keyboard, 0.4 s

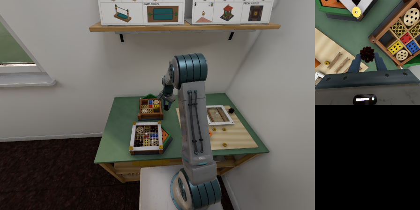R 71 611 585, 1 100 1, -78 0 63, 38. Base. Camera 772, 0 72 70, 100 0 0

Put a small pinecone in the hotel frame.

> a64 f22 w29 e13 x10
